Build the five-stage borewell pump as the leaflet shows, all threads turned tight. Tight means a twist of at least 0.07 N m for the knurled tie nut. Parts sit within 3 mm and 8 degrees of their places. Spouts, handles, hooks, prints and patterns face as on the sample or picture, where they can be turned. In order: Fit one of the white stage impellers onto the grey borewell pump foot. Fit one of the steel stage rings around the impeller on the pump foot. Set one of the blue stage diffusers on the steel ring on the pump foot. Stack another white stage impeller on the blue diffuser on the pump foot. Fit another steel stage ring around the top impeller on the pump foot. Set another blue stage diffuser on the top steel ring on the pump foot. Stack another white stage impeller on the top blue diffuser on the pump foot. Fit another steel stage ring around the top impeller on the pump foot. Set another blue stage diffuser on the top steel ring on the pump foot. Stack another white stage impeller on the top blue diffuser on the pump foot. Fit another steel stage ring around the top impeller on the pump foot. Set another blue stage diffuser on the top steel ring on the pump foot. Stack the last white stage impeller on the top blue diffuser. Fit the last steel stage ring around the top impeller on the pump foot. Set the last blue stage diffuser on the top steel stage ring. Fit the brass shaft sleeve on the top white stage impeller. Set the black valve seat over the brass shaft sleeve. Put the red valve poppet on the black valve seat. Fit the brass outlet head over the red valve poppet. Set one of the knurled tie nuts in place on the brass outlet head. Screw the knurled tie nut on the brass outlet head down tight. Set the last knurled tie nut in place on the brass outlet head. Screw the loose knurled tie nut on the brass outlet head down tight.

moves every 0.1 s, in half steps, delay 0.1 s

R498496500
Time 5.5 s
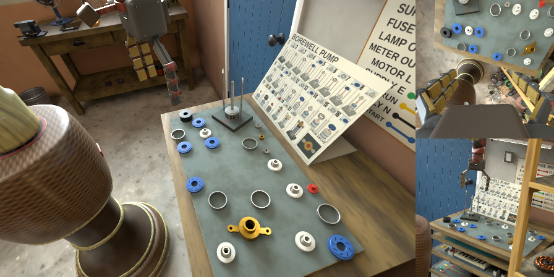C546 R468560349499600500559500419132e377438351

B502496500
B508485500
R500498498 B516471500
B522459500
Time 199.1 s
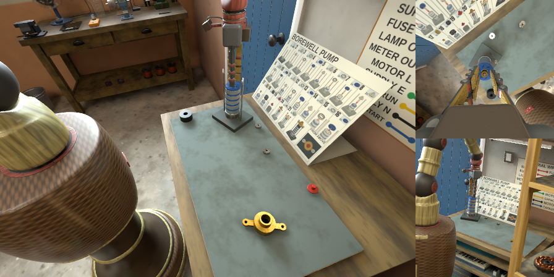C546 R514589408500600500475500403029e438458368

R488428498
R468432501
R444454504
R418488508
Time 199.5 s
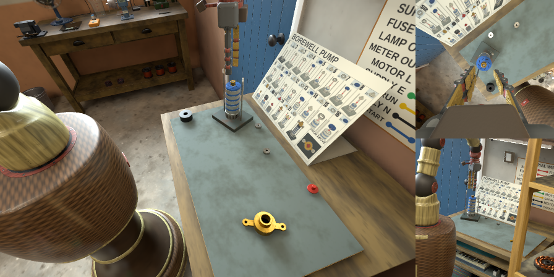C546 R510576408500600500475500403052e431453365

R402514510
R396538509
R400552509
R408566507
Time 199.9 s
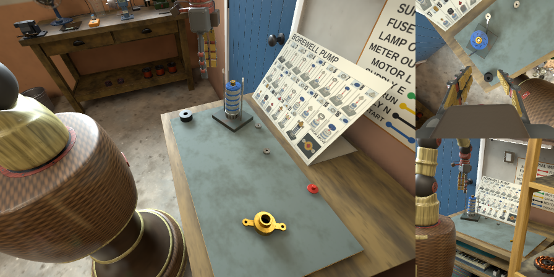C546 R493579410501600500475500403067e420448364

R416574506
R426584505
R436588503
R448592504
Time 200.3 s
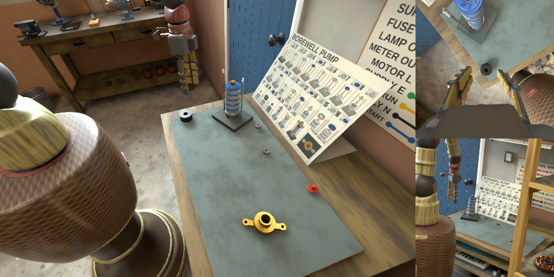C546 R473598413501600499475499403067e417450367

R462590502
R478578499
R490562497
R495542497
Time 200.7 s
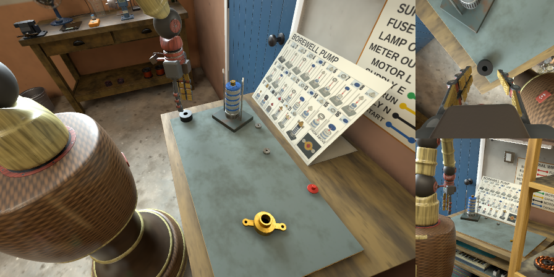C546 R466614413500600499475499403067e422457375

R497526496
R500508498
hold
hold
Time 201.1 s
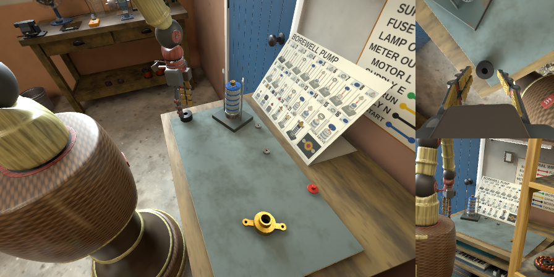C546 R465621413500600500475500403067e425461378

hold
R502506498
R501514496
R501522496
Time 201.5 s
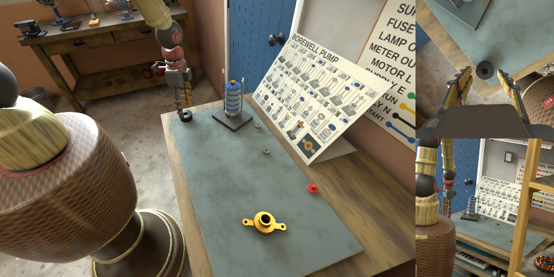C546 R466622413500600500475500403067e425461378

R502526498
R499522496
R499514496
R500504498
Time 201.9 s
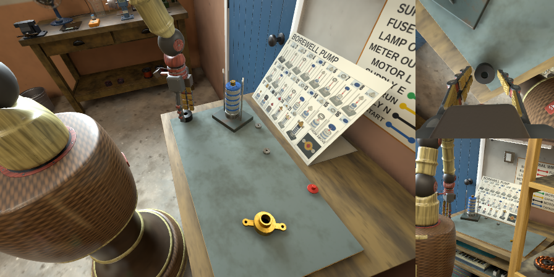C546 R466627413500600500475500403067e428465380

hold
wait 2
R499496496500500500480
hold
hold
